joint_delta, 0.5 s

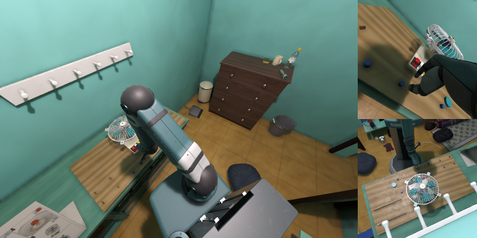R joints -19 44 137 -38 0, 443 150 860, 1 0 -100, 94 33 1, 13, tips 15 27 124, 16 66 125, 6 43 74. Torso joints 718. Base. Camera 5 132 1666, 54 -35 -77, -54 -84 0

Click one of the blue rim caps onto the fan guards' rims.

R499540487474501500t500500500i500501500m500500500 B500500500
